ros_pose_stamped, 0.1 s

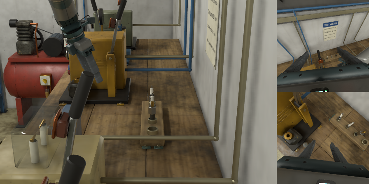R 579 132 158, 31 20 -93, 57 -82 1, 66. L 547 296 568, 83 -25 -50, -24 -97 8, 128. Camera 789 -1267 612, -3 94 -35, 100 3 -1
right_pose: {position: {x: 0.5793, y: 0.1318, z: 0.1581}, orientation: {x: -0.938, y: -0.293, z: -0.179, w: 0.053}}
right_gripper: {position: 0.0663}
left_pose: {position: {x: 0.5474, y: 0.2963, z: 0.5679}, orientation: {x: 0.861, y: -0.087, z: 0.491, w: 0.097}}
left_gripper: {position: 0.1280}

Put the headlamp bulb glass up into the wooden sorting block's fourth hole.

right_pose: {position: {x: 0.5227, y: 0.1684, z: 0.1391}, orientation: {x: -0.924, y: -0.333, z: -0.174, w: 0.065}}
left_pose: {position: {x: 0.5471, y: 0.2962, z: 0.5680}, orientation: {x: 0.861, y: -0.087, z: 0.492, w: 0.096}}
